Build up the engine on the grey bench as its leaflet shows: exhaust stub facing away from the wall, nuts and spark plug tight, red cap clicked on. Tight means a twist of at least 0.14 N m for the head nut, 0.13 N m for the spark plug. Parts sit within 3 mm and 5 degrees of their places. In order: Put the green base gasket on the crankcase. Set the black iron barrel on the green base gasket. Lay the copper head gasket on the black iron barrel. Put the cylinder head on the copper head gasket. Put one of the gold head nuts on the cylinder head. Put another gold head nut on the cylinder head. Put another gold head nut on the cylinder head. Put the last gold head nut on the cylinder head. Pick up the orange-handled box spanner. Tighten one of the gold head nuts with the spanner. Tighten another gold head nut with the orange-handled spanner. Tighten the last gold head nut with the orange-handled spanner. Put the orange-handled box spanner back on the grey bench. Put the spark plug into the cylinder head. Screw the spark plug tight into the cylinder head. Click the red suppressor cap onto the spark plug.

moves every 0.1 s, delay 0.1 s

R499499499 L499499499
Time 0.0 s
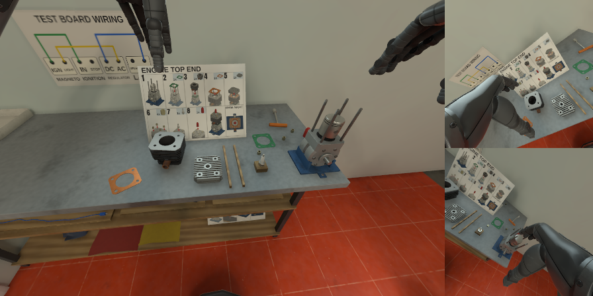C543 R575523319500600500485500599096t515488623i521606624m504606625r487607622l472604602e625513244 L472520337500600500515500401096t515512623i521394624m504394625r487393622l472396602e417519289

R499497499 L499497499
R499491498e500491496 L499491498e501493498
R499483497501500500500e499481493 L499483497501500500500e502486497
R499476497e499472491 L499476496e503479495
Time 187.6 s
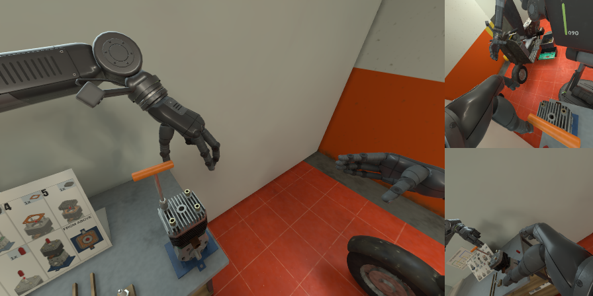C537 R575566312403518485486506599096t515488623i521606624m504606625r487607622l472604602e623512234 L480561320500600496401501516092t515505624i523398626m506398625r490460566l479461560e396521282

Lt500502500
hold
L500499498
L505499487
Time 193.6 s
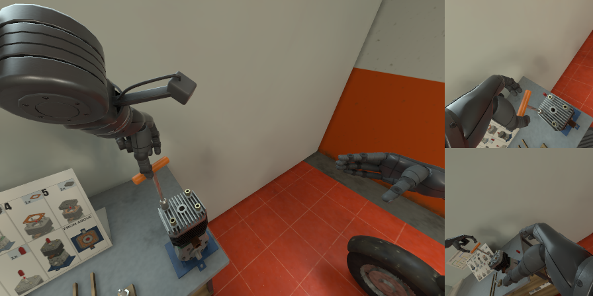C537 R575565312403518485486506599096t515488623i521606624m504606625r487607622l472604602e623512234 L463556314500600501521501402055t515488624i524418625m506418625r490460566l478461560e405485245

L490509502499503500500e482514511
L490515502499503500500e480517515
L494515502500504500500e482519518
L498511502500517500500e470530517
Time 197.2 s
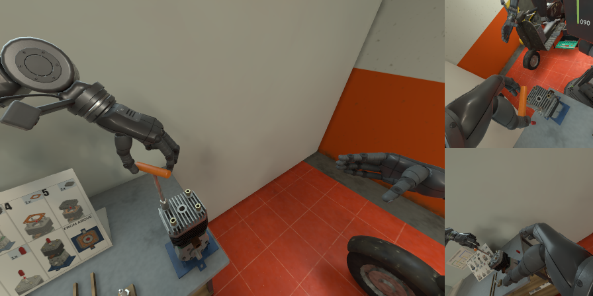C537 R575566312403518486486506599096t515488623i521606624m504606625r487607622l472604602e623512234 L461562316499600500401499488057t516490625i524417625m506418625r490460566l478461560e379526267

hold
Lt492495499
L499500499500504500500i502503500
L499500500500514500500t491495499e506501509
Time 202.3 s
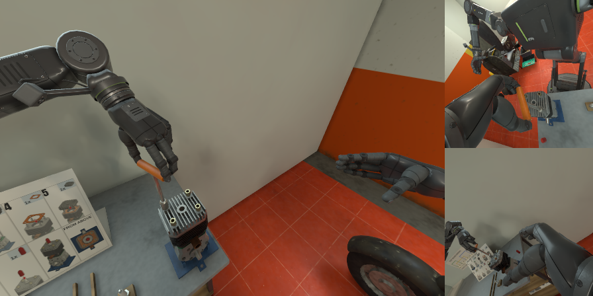C537 R575566312403518485486506599096t515488623i521606624m504606625r487607622l472604602e623512234 L461562316500600500412500548078t515499625i524401626m507410625r490460566l478461560e388529279

Lt501477499i499512502m499509499l501500497
Lt501477498i499515501m500508499r500500497
L498499500t501477498i499517501m500506499r500500497l501500498
L498495500t501476498i499519501m500505500r500500497l500500498
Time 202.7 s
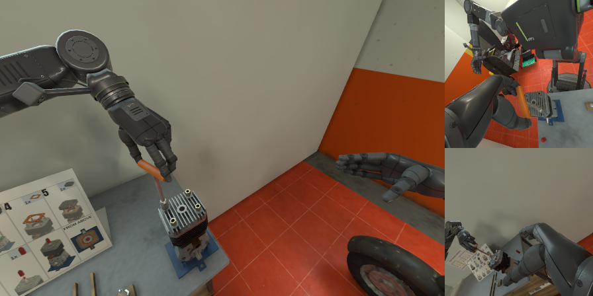C537 R575566312403518485486506599096t515488623i521606624m504606625r487607622l472604602e623512234 L461562316500600500412500548069t515494625i524401626m506419624r490460562l479461556e388529279

L499490499t502476498r500500497l500500498
L499485499i499519501m500502500l500500498
L499482499r500499497l500499498
L502485499500502499500
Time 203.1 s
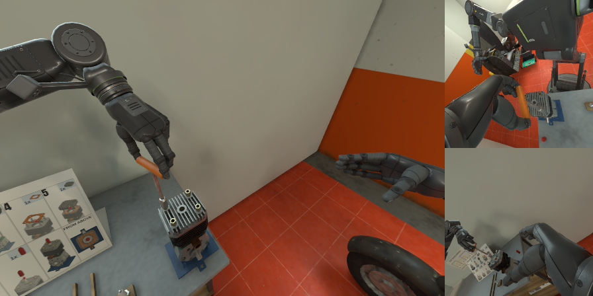C537 R575566312403518485486506599096t515488623i521606624m504606625r487607622l472604602e623512234 L461558316500600500412500548067t514494625i524401625m506423624r490460559l479461554e388528279

L507492498500505500500
L515498498500510500500t503478498i498520502r500499499l500499498
L522499498500514500500e522496517
L527499498500517500500e527496520
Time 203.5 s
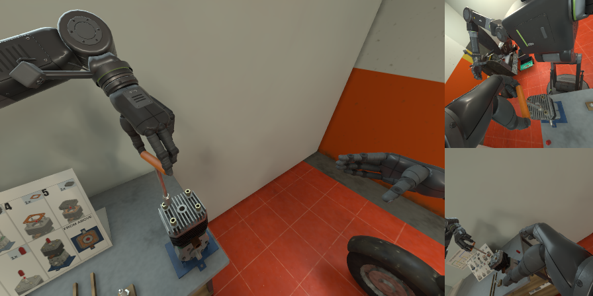C537 R575566312403518485486506599096t515488623i521606624m504606625r487607622l472604602e623512234 L466555316500600500419500558066t514493625i525400625m506423624r490459557l478459551e394526283

L528499498500518500500t504478498r499499499l500499499e530496520
L528499497500519500500e532498520
L527500497500519500500e533499519
L525499497500517500500e531499516
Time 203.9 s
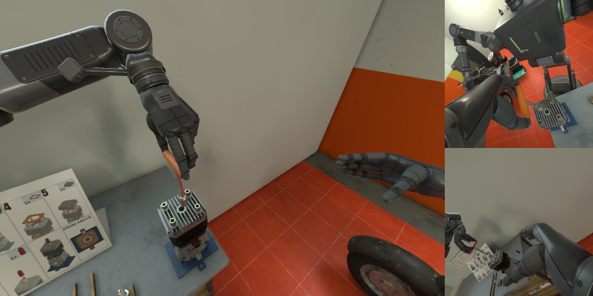C537 R575566312403518485486506599096t515488623i521606624m504606625r487607622l472604602e623512234 L476555315500600500433500574067t515493625i525400625m506423624r490458556l478458551e403525289

L520499498500513500500e526499512
L512499498500508500500e517499507
hold
hold
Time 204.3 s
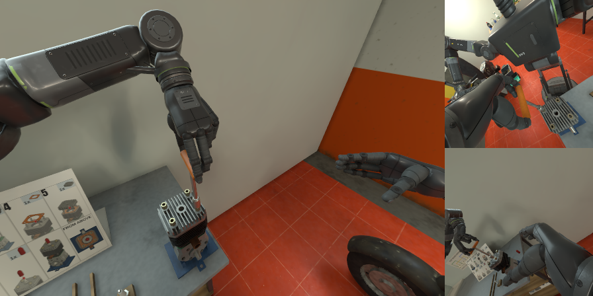C537 R575565312403518485486506599096t515488623i521606624m504606625r487607622l472604602e622512234 L483555314500600500446500584067t515493625i525400625m506423624r490458556l478458551e413525294

hold
hold
Li497521502r500499500
hold
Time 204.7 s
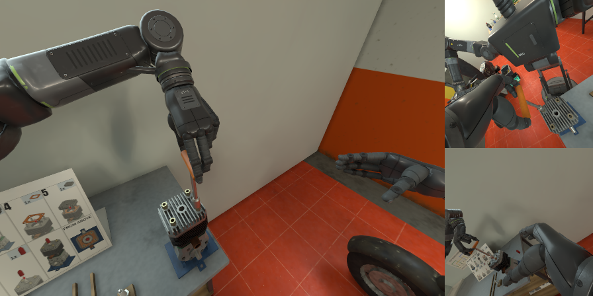C537 R575565312403518485486506599096t515488623i521606624m504606625r487607622l472604602e623512234 L483555314500600500446500584067t515493625i524400625m506423624r490458556l478458551e413525294

L500499500
L500499500
hold
hold
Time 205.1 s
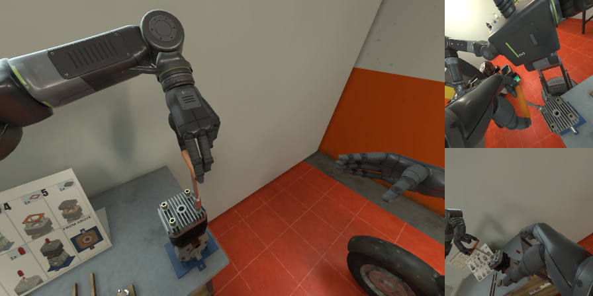C537 R575565312403518485486506599096t515488623i521606624m504606625r487607622l472604602e623512234 L484555315500600500446500584067t515493625i523400625m506423624r490457556l478458550e413525294

L497501501500501500500
L496503501500502500500
L497503501
hold
hold
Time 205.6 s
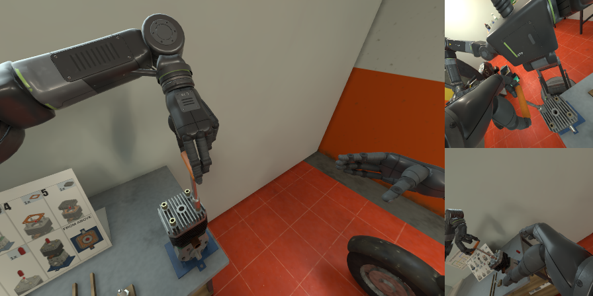C537 R575565312403518485486506599096t515488623i521606624m504606625r487607622l472604602e623512234 L483557315500600500448500585067t515493625i523400625m506423624r490457556l478458550e413526295

hold
L499500500
hold
L499502500
L499502500
L499503499t501478498i499521502
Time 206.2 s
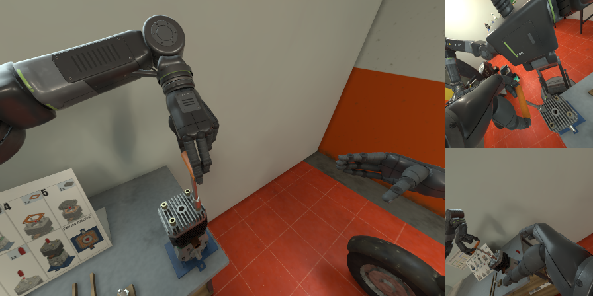C537 R575565312403518485486506599096t515488623i521606624m504606625r487607622l472604602e623512234 L483557315500600500448500585067t515493625i523400625m506423624r490457556l478458550e413526295

L499503499
hold
hold
hold
